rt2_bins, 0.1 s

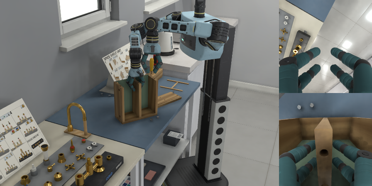R 441 -26 1019, -1 0 -100, 99 16 -1, 26, tips 19 -21 131, 19 21 131, -19 21 131, -19 -21 131. L 474 327 1271, 8 18 -98, -96 28 -3, 18, tips 19 17 131, 19 -17 131, -19 -17 131, -19 17 131. Base. Camera 1010 1743 1869, -29 -86 -43, -95 32 0

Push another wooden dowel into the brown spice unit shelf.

0 128 128 125 128 128 128 197 128 128 128 128 128 128 128 128 128 128 128 128 128 128 128 128 128 128 216 128 128 128 128 128 128 128 128 128 128 128 128 128 128 128
